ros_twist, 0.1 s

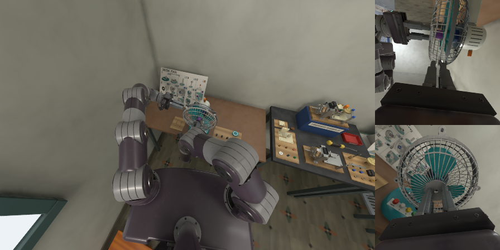R 463 2 215, 98 -21 0, -11 -49 86, 24. L 531 110 309, -18 -96 -20, 98 -20 7, 12. Base. Camera 13 10 899, 54 7 -84, 12 -99 0

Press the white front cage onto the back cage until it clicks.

right_twist: {linear: {x: 0.015, y: -0.006, z: 0.003}, angular: {x: 0.00, y: 0.00, z: 0.00}}
right_gripper: {position: 0.024}
left_twist: {linear: {x: 0.010, y: 0.011, z: 0.011}, angular: {x: 0.04, y: -0.25, z: 0.00}}
left_gripper: {position: 0.012}
cmd_vel: {linear: {x: 0.000, y: 0.000}, angular: {z: 0.00}}
